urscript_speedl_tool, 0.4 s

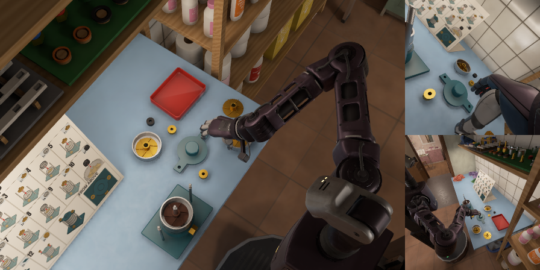R 48 1201 516, -6 100 2, -91 -6 40, 67, tips 13 -1 105, 18 77 106, 3 79 106, -10 78 102, -23 68 92. Base. Camera 1305, 1 91 41, 100 -1 0

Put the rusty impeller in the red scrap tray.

speedl(in_tool([0.202, 0.072, -0.104, 0.05, 0.02, -0.01]), a=5)
rq_move(126)
set_thumb([0.000, 0.031, 0.000])
set_index([0.000, -0.019, 0.000])
set_middle([0.000, -0.020, 0.000])
set_ring([0.000, -0.020, 0.000])
set_little([0.001, -0.004, 0.002])
set_base([0.000, 0.000, 0.000])
